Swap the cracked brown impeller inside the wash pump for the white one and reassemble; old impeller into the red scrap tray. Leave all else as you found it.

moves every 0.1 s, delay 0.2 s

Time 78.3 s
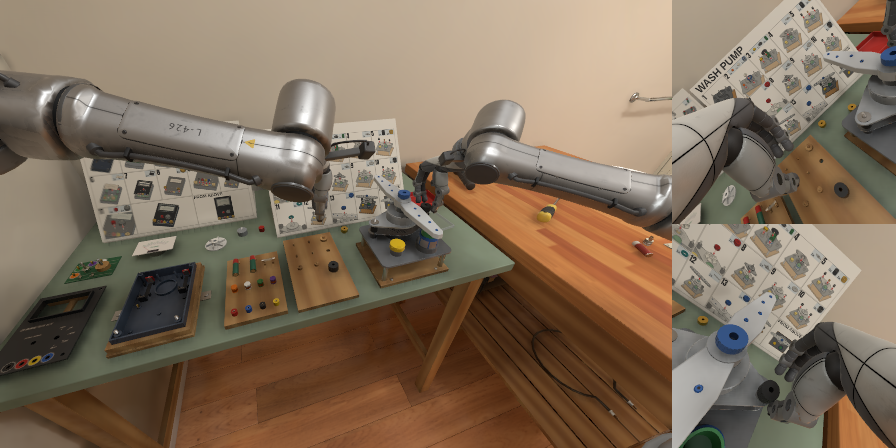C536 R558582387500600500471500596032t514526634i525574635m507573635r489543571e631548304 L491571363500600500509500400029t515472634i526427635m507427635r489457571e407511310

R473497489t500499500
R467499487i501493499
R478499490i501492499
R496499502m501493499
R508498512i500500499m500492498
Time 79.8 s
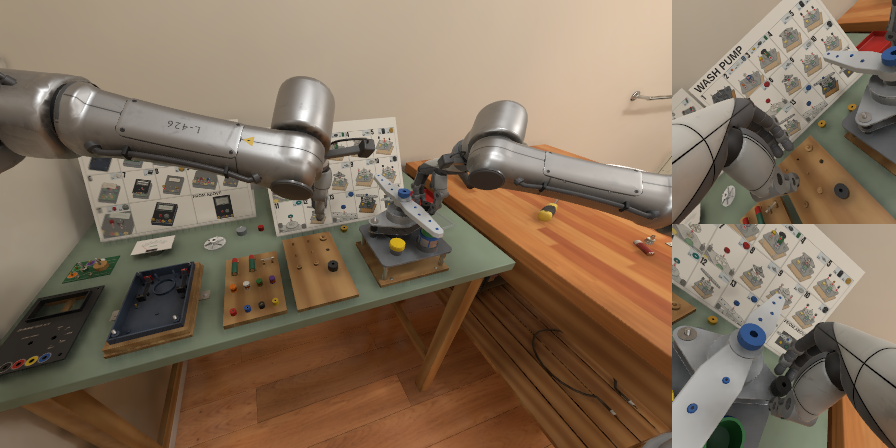C536 R556581382500600500470500595029t515528634i526573635m507573635r489543571e633546302 L491571363500600500509500400029t515472634i526427635m507426635r489457571e407511309

R476499492i498493499
R469500487i499491498
R472499494i499491499
R478500514i500498500m501493499
R492499525i500501500m500494498
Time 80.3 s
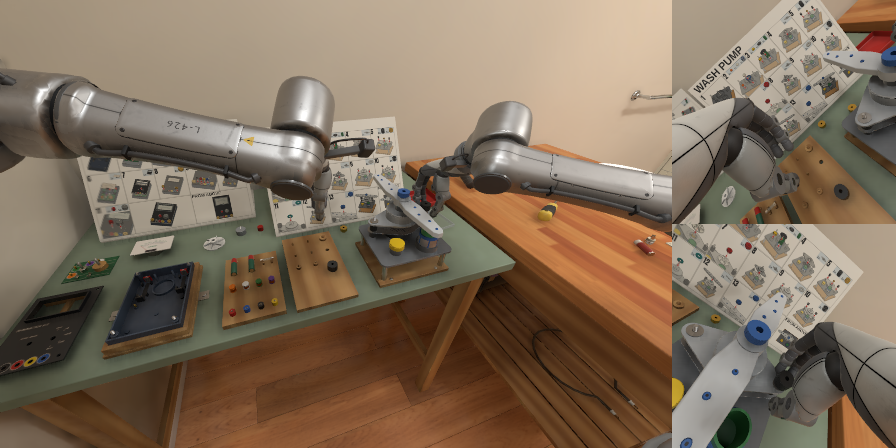C536 R553581378500600501471499596033t515528634i525574635m506580637r489543571e632546302 L491571363500600500509500400029t515472634i526427635m507426635r489457571e407511308

R509500517i501504500m500499499
R523499508
R528498509m500501501e510494488
R528499504t501507500
R522500484t501509499
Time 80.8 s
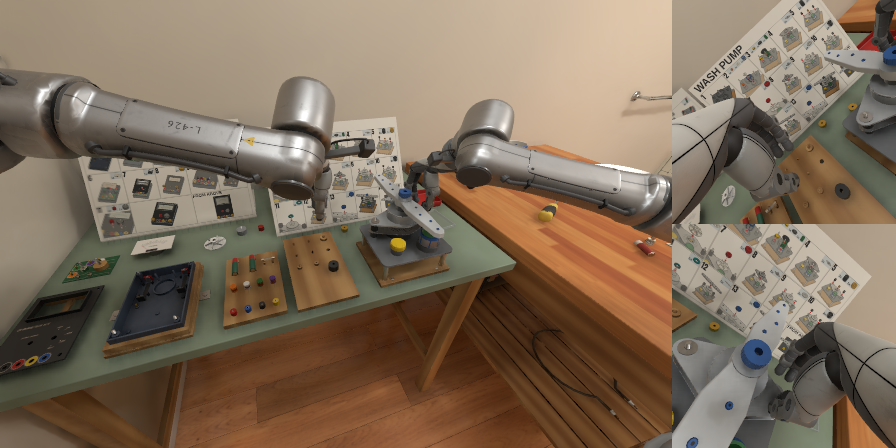C536 R553581385500600500470500596035t514522634i526573635m507573635r489543571e630548307 L491571363501600500509500400029t515472634i526427635m507427635r489457571e408511309

R507499473t501504500
R487497480t500501500
R473498489t500499500
R467499487i501493500
R472499495i500492499
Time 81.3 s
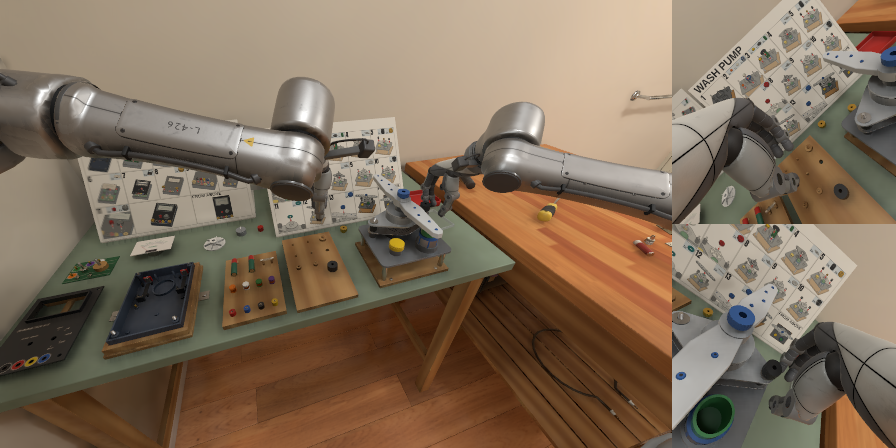C536 R559581380500600501471499596031t515529634i525579636m507573636r489543571e634545299 L491571363500600500509500400029t515472634i526427635m507427635r489457571e406511309

R478499514i500497500m501493498
R492499524i500501500m500495498
R509500517m500499499
R523499509
R528498509
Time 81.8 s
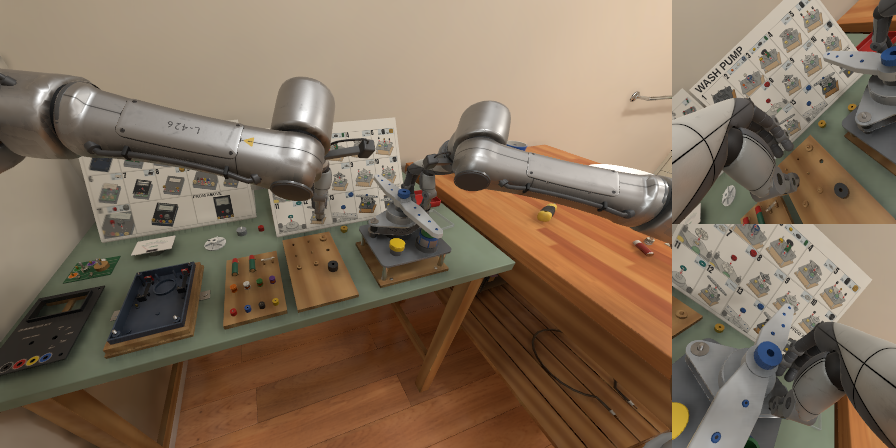C536 R549581384500600500470500596028t515528634i526572635m507573635r489543571e628549309 L491571363500600500509500400029t515472634i526427635m507427635r489457571e407511309

R529499504m500501501
R523500484t502509499
R507499473t501504500
R487497480t500501500
R473498489t500499500
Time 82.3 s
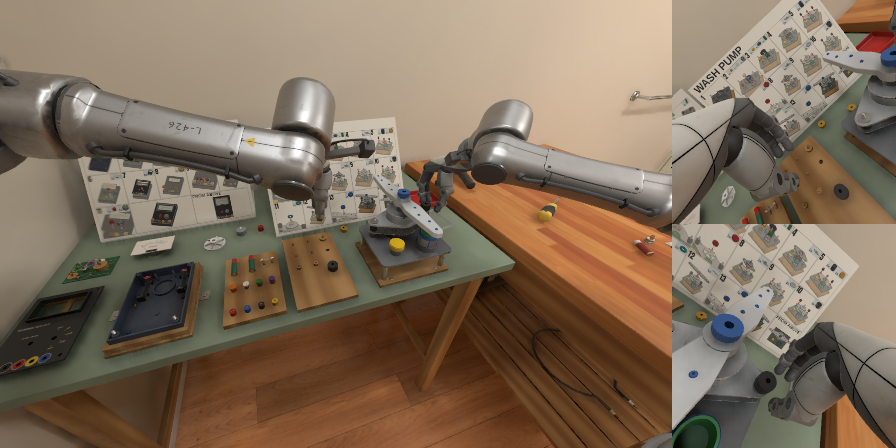C536 R560581384500600500470500596029t515528634i526574635m507574636r489543571e633546300 L491571363500600500509500400029t515472634i526427635m507426635r489457571e407511309

R466499487i501493499
R471499495i500492498e487504518
R478499514i500497499m500493498
R493498524i500500501m500495498
R510499517i500502501m500499499
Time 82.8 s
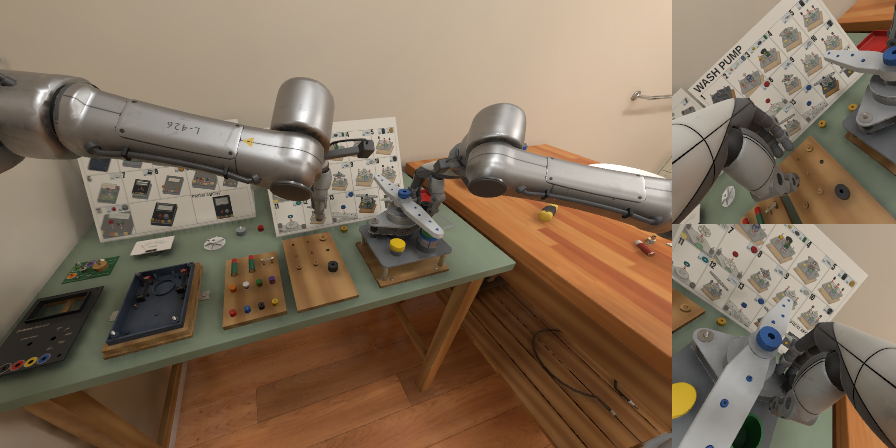C536 R551581378500600501471500596030t515528634i526573635m507577636r489543571e631547304 L491571363500600500509500400029t515472634i526427635m507426635r489457571e407511309

R523499509
R528498509m500501501
R520500506
R501501491t501508499
R489499482500507500500
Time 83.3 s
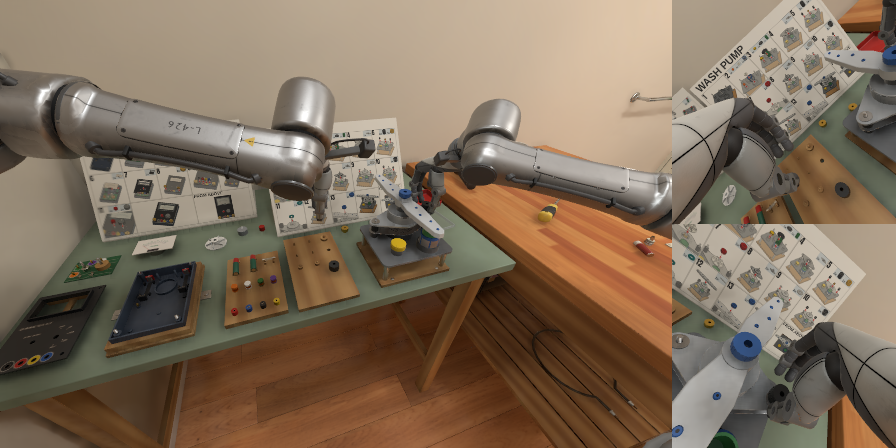C536 R556581387500600500471500596035t514521635i525573635m507573635r489543571e631547306 L491570363501600500509500400029t515472634i526427635m507427635r489457571e408511310

R490495486500520499500t500501500
R495495494500530499500
R498497499500534500500
R500499500500527500500t500502500i500497500m500496500
R500499500500514499500t501504500i500495500m500494500
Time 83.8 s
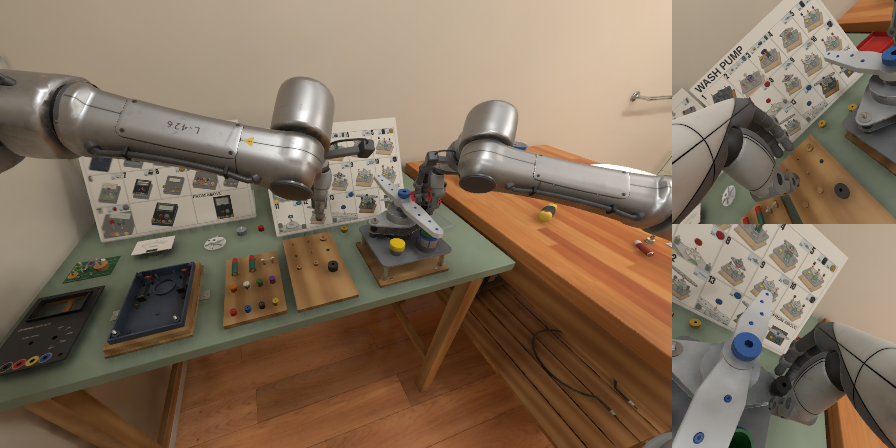C536 R555580382500600500494500600028t515528634i525573635m507574636r489543571e629547307 L491571363500600500509500400029t515472634i526427635m507427635r489457571e407511309

R499498499i500495500
Rt501504500i500495500m500494499
R499499498t501504500i500495500m500494500
Rt500499500i500495500m500499500
Rt500505499i500497499m500497498
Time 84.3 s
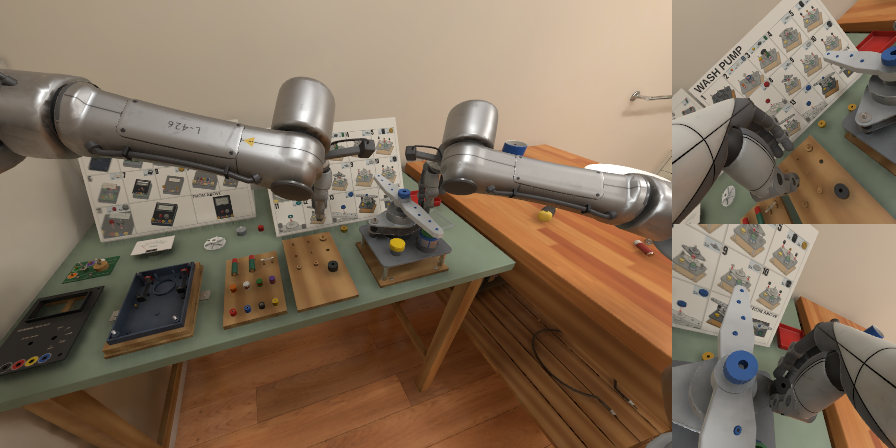C536 R555580382500600500518500598019t515532634i525567635m507568636r489543571e625548311 L491571363500600500509500400029t515472634i526427635m507427635r489457571e407511309

Rt501516495i499493497m500492496r500501497
R499499498500489500500t503526491i498489496m499487494r500500497
R499498498500469500500t502520494i498492497m499490496r500500497
R500498499500453500500t501518494r500500497
R500497499500446501500t502520493i498490496m500489495r500500497
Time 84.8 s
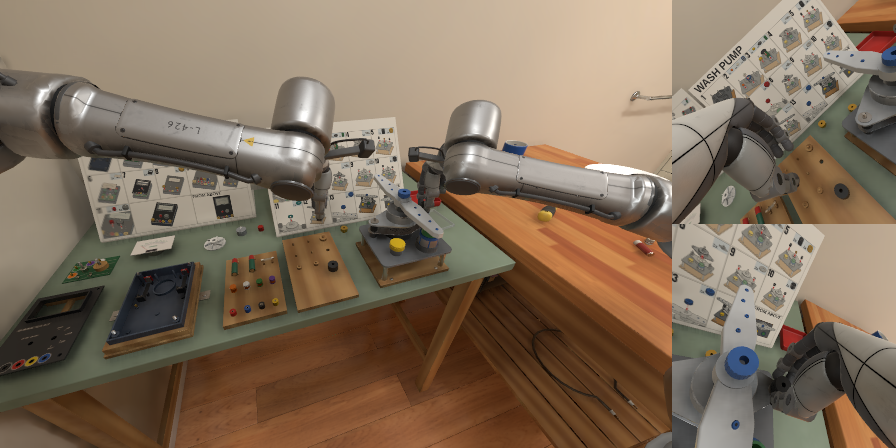C536 R555580382501600500508500600014t516535634i526565635m506566635r489544569e626548310 L491571363500600500509500400029t515472634i526427635m507427635r489457571e407511309

R500497499500445501500t502523492i498489496m500488495r500500497
R500496500500446501500t502525490i498487495m500487494r500501497
R500496500501458502500t502525490r500501497 L499499499
R499496500501477502500t502525490r500501497e496500505
Rt502525491
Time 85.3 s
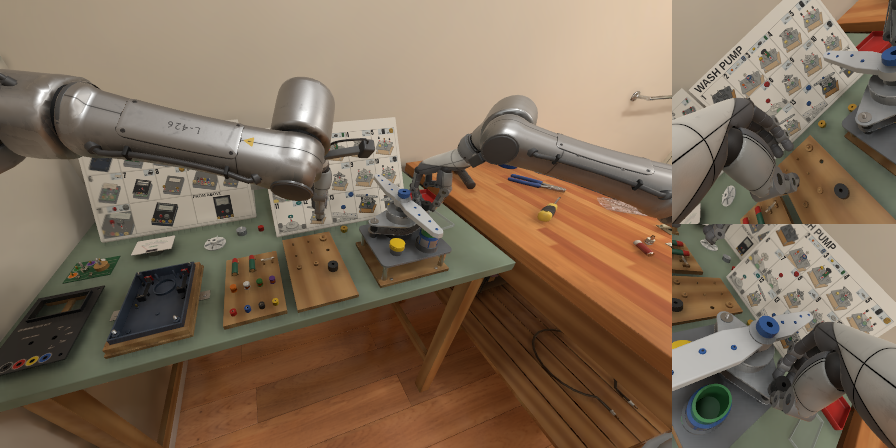C536 R555580382501600500425501566014t516535634i526565635m507566635r489544564e632546303 L491571363500600500509500400029t515472634i526427635m507427635r489457571e407511309

Rt502525491r500501498
R499499499t501522492i498490496m499488495
Rt501517494i498492497m500491496r500502499
Rt501517494
R499500499t501517494
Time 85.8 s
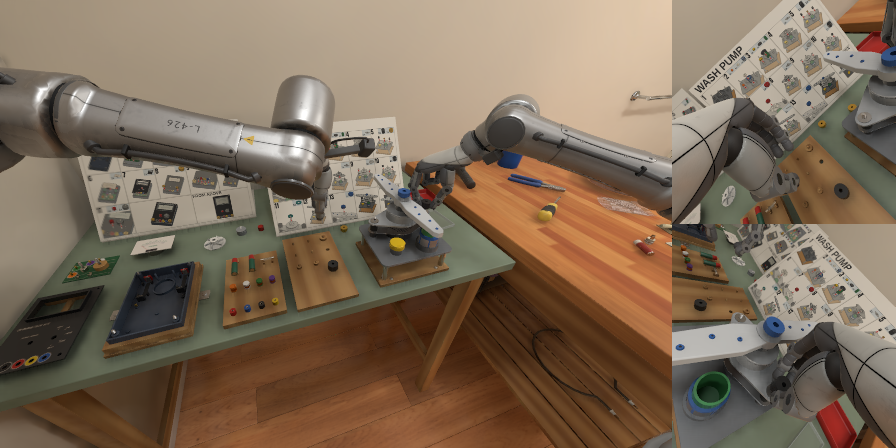C536 R555579383500600500418500557014t516535634i526564635m506566635r489546561e632545303 L491570363500600500509500400029t515472634i526427635m507427635r489457571e407511309

Rt501517494
Rt501517494
Rt501517495
Rt501517495
Rt501517495 L500497499t500502500i500498500m500498500
R499495499t501517494 L502486500t500503500i500497500m500497500
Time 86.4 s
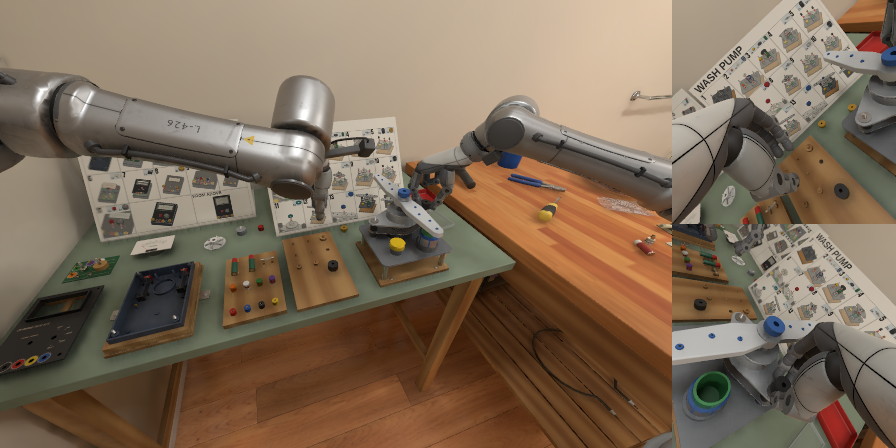C536 R555579382500600500418500557015t516534633i526565635m507566635r489547560e632545303 L491570363500600500509500400029t515472634i526427635m507427635r489457571e407511309

R501491499t501517495i498493498 L507474501
R508485501500502500500t501517495 L523471506e527485503
R519483503500503500500t500516495 L541478511e544488509
R534487506500505500500t500516495 L553486515e555495512
R546494508500507500500t500516495 L556493516e558502512
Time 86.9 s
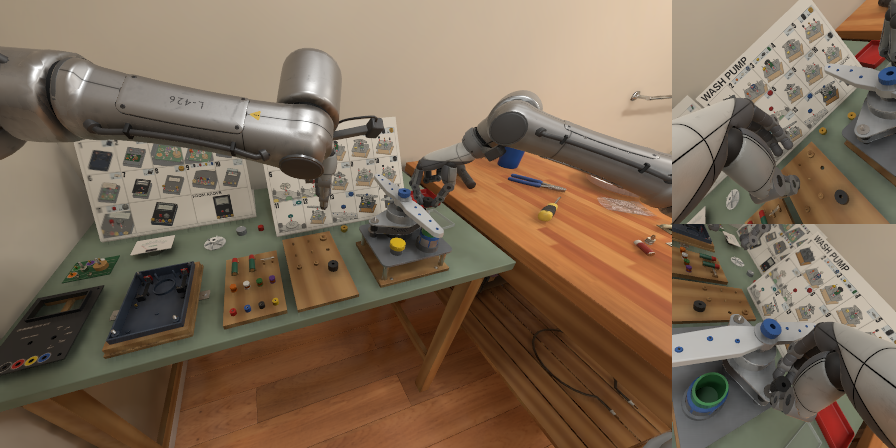C536 R556577383500600500418500558015t516534634i525565635m507566635r489547560e632544303 L495563364501600500509500400035t514475634i526424635m507424635r489457571e412507309

R551499508500509500500t500516495 L555496516501500500500
R550504508500510499500t500516495 L553495515
R542517507500511499500t500516495 L548496513
R532532505500511500500t500517494 L542496511
R518543502500510500500t500517494 L532497509
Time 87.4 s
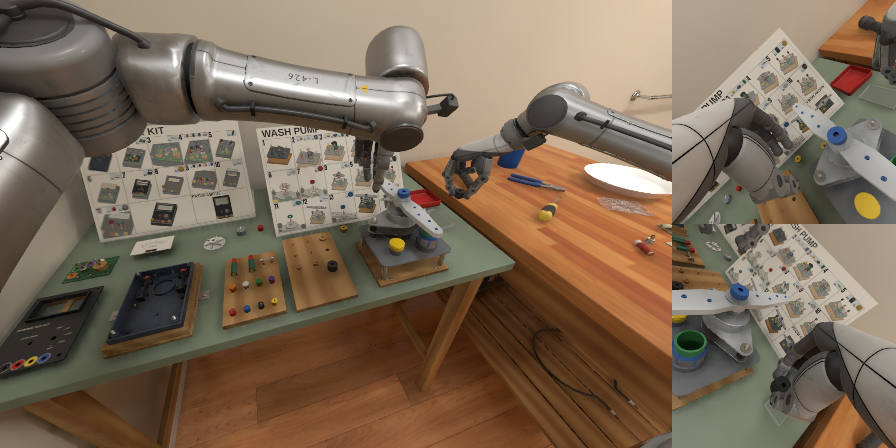C536 R578575387500600500426500568015t516534634i525565635m507566635r489547560e637541295 L522559372499600499509499400035t514475634i526424635m507424635r489457571e440506313

R506546500501508499500t501520494i499491497m499490496 L524498507
R499541499501506499500t501522492i498489496m499489495 L512499504e519503498
R498534498501504499500t501523492m499488495
R498526498t500519493i498491496m500489495
R498519498t500515495i499493497m500491496
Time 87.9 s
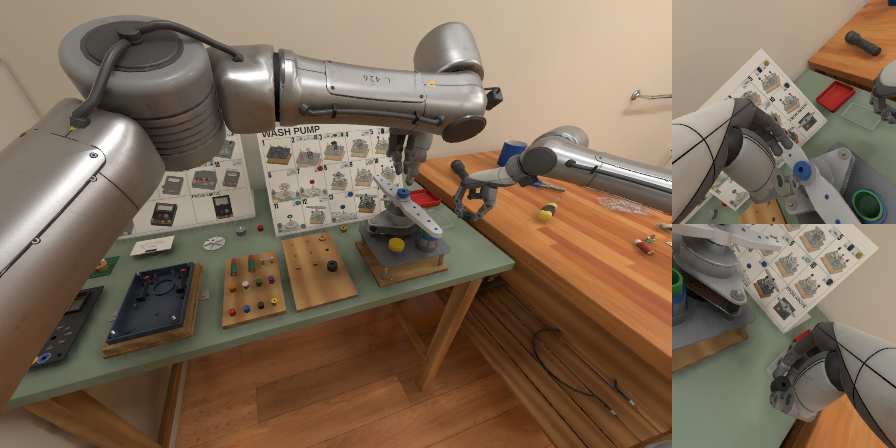C536 R587595389500600500438500578014t516535634i526565635m506566635r489547560e640546290 L538558377500600499509499400035t514475634i526424635m507424635r489457571e458509313

R499509499500500500500t500515495
R499502499t500515495i499493498
Rt500515495
Rt500515495
Rt500515495
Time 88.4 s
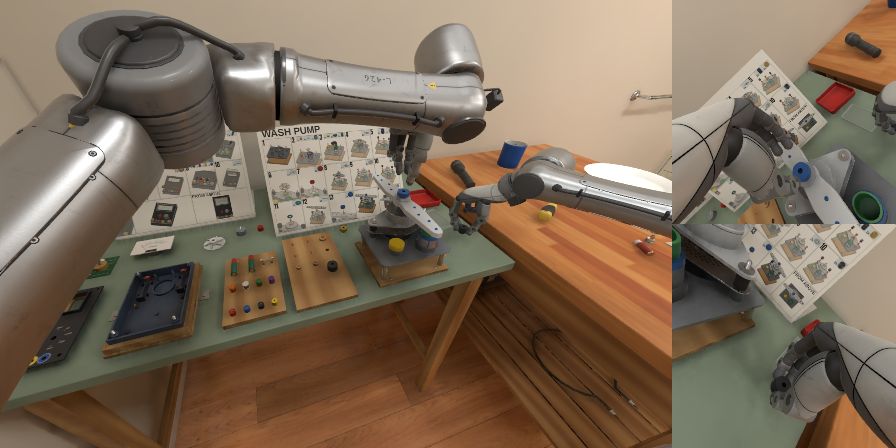C536 R587604389500600500439500580015t516534634i526565635m506566635r489547560e640549290 L538558377500600500509500400035t514475634i526424635m507424635r489457571e458509313

Rt500515495
Rt499515495
R499498499t499515495
Rt499515495
Rt499515495
R499498498t499516495
Rt499516495
R500502499t499517494i498492497 L499503498
R500510499t499517494 L499512498
R499515499t499517494 L499520499
R499514499t499517495 L499522499
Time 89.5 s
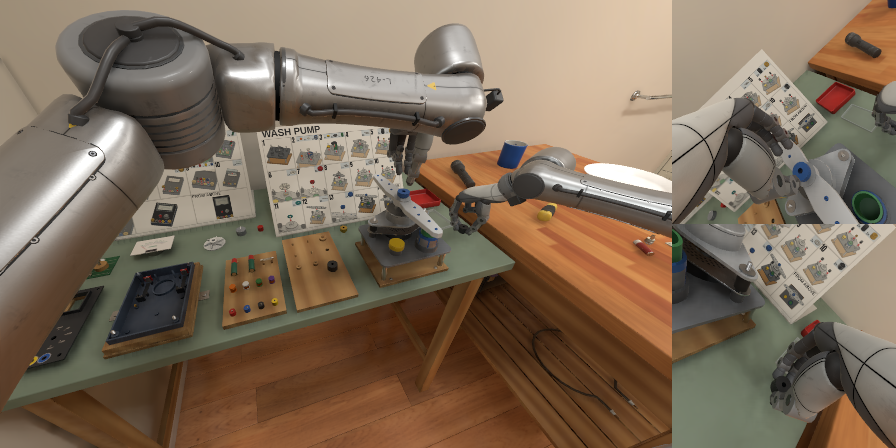C536 R587604389500600500439500580015t516534633i526565635m506566635r489547560e640549290 L538558377500600500509500400035t514475634i526424635m507424635r489457571e458509313

R499508499t500509498i499496499m500495498 L499518499t501496500i500503500m500504500
R499502499t500501500i501500500m500499500 L499512498t501495500i500505500m500505500
Rt500500499i500501500m500501500e499498501 L499507498t501495500m500505500
Rt500500499i500501500m500501500 L499503498t501496500i500505500m500505500
Rt500500499i499501500m500501500 Lt501497500i500505500m500505500
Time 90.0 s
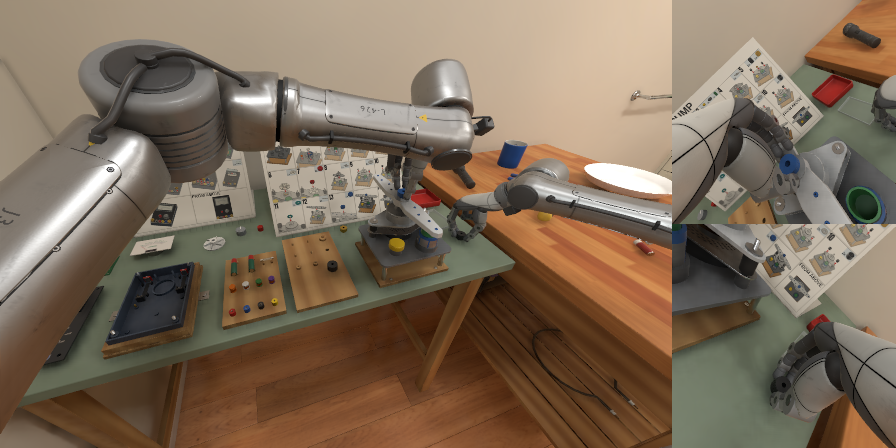C536 R587609389500600500439500580016t516533634i526565635m506566635r489547560e640551290 L538568377500600500509500400029t515472634i526427635m507427635r489457571e457514315

Rt500499500i500501500m500501500 Lt500497500i500505500m500505500
R500494499t499496501i500505500m500504500 Lt500501500i500505500m500500499
R499486498m500505500 Lt501491498i499504499m500505498r500500499
R499477499i500504500r500499502 Lt502479494i498508497m500509496r500500497
R499473499i500502500r500498505 Lt502478493m500510496
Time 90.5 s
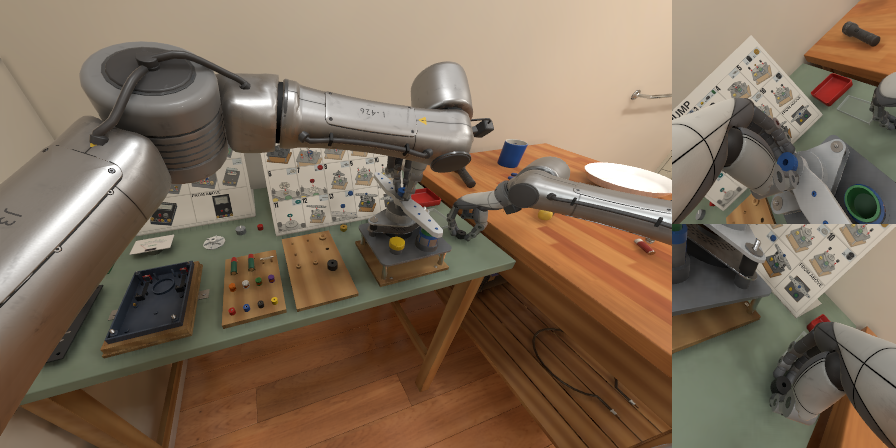C536 R587608389500600500439500580021t515531633i526568635m506569635r489547560e640549290 L538568377500600500509500400021t515470634i526433636m507432636r489457571e457514315

R499473499r500499506 L499495499t502481494m500509496r500500497
R499474499i500501500r500499506 L499489499t502481494i498510497m499510496r500500497e504494498
R499479498r500499505 L499484498t502480494i498511497m499511496r500500497
Rr500498504 L499482498t502478492i498512496m499512495r500499497
R499497498r500499503 L499483498t502475491i498513496m500513495r500499497
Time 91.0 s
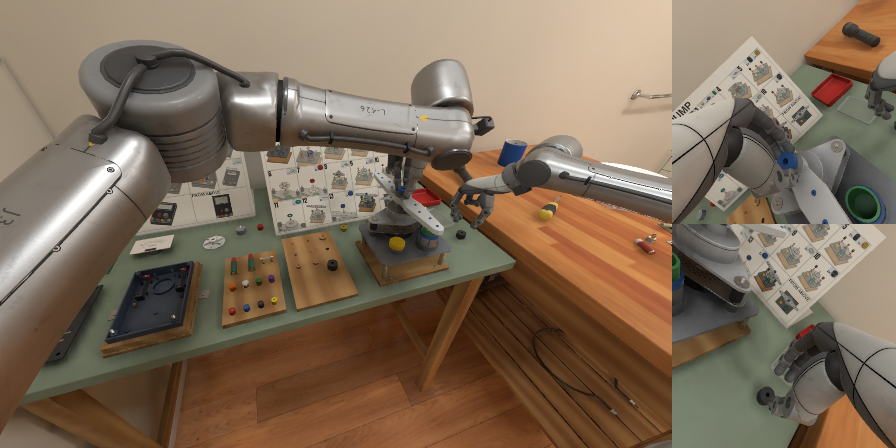C536 R587596389500600500439500580028t515528634i526572635m506573635r489545567e640545289 L538567377500600500509500400018t516467634i526433635m507433635r489457567e457513315

L499482499t503473490i498514495m500514494r500499497
L499483499t502473490r500499497
L499484498t502473490
L499487498t502473490r500499499
Lt502473490r500498499
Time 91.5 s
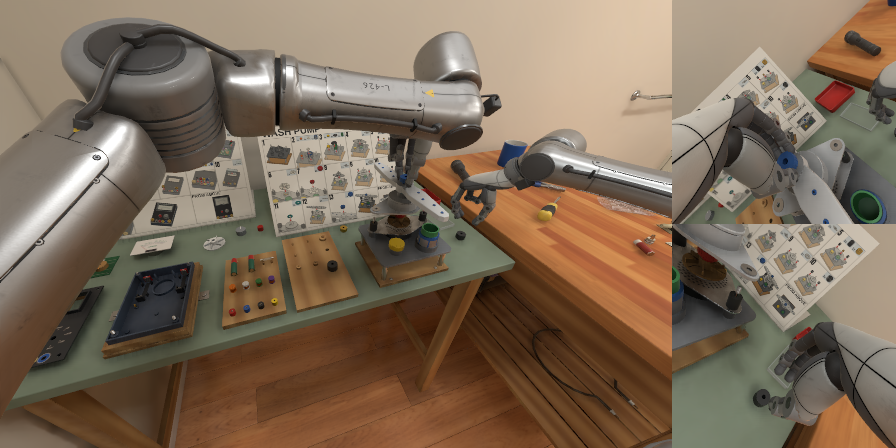C536 R587594389500600500439500580028t515528634i526573635m506573635r489544571e640544289 L538560377500600500509500400017t516467634i526433635m507433635r489456562e458510313

Lt502473490
Lt502473490
Lt502473490
R499498499 Lt502473490
Lt502473490
L498498498t502473490
Lt502473490
Lt502473490
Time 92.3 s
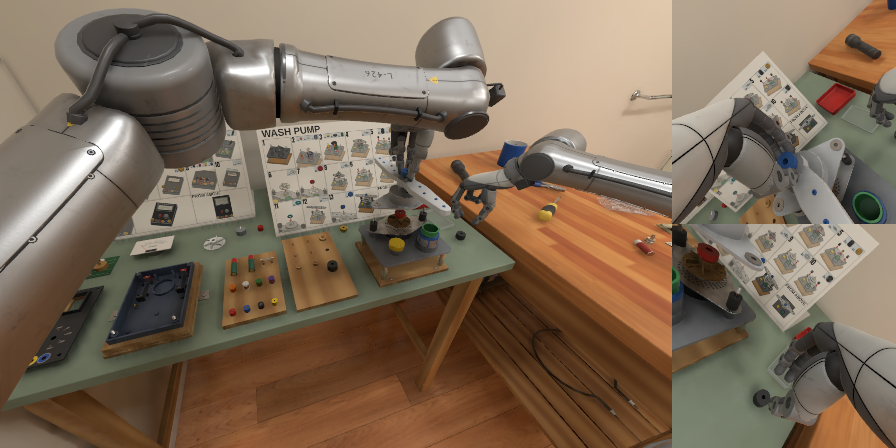C536 R587594389500600500439500580028t515528634i526573635m506573635r489544571e640544289 L538556377500600500509500400017t516467634i526433635m507433635r489453560e458509313

Lt502473490
Lt502473490
R499496498t500499500i500501501m500501500 L498497498t502473490
R499485498500502500500 L490491496t502473490
R499470499500505500500i500501500 L479485494t502473490
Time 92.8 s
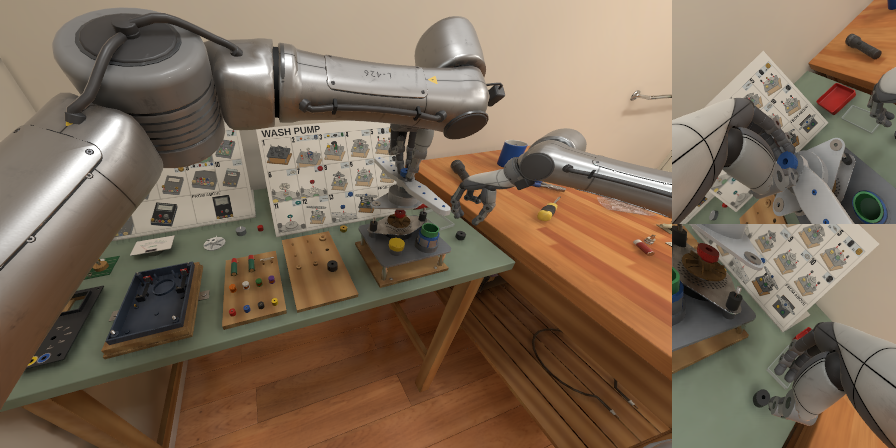C536 R587594389500600500439500580028t515528634i526573635m506573635r489544571e640544289 L538556377500600500509500400017t516467634i526433635m507433635r489453560e458509313

R494456498500510500500 L466486492t502473490e469489499
R486449496500515500500 L457491491t502473490e460491499
R471457492500521500500 L453496490t502473490e456494499
R457472489500524500500 L453498490t502473490e456497498
R447487487500525500500 L453499490t502473490e457498496
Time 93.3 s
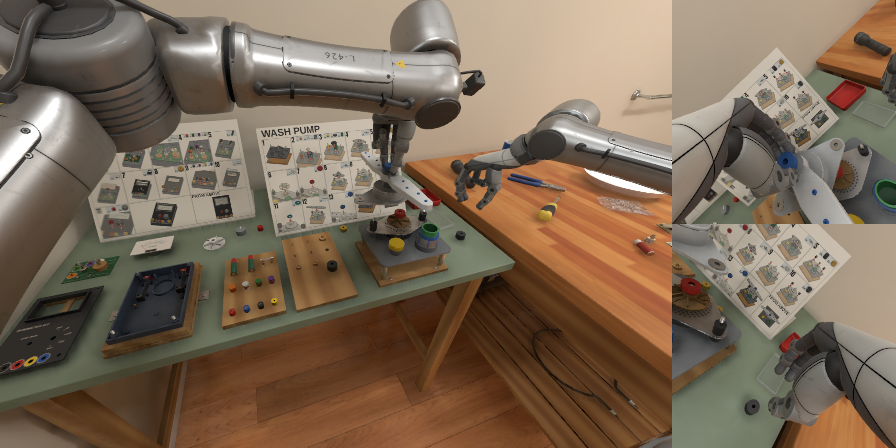C536 R585579388500600500451500587030t515527634i526574635m506574636r489544571e639539290 L526552375500600501509501400017t516467634i526433635m507433635r489453560e445504312

R443496486500526500500 L453499490t502473490e457499494
R443499486500525499500 L453499490t502473490e458500492
R444499486500523499500 L454498490t502473490e459501491
R449499487500519500500 L453499490t502473490e460502489
R455499488500515500500 L453499490t502473490e460502487
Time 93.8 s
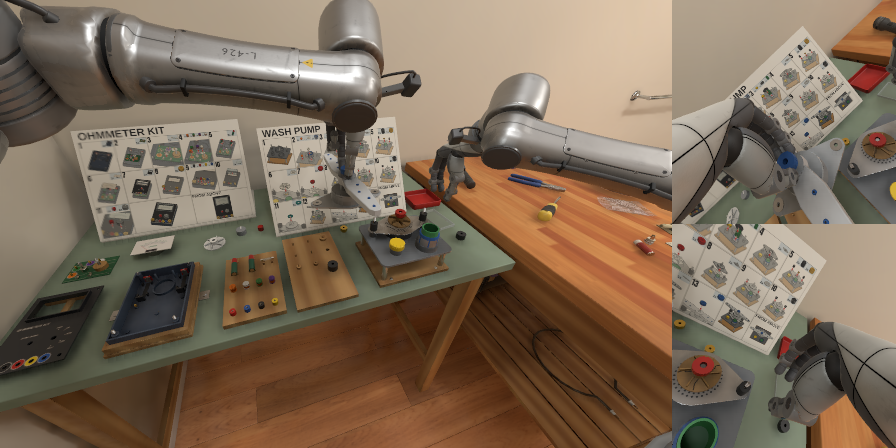C536 R560572382500600500493500600030t515527634i526574635m506574636r489544571e631541303 L503551370501600501509501400017t516467634i526433635m507433635r489453560e421502309

R465500490499511500500 L454499489t501474490e461503485
R473499492500507499500 L455498489t501474490e462504484
R485500495 L454498490t501474490e463504482
L454498490t501474490e463505480
L454499490t501474490e464506478
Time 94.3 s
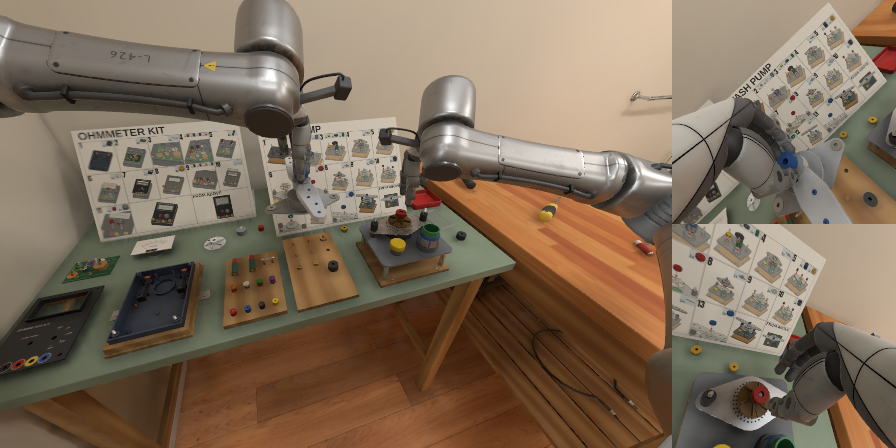C536 R540572378500600500518500598030t515527634i526574635m506574636r489544571e616543319 L480552366500600501509500400017t516467634i526433635m507433635r489453560e400503301

L454498490t501474490e466506476
L454498490t501474490e467506475
L454499490t501474490e469507474
L454499490t501474490e470508473
L454499490t501474491e472508472
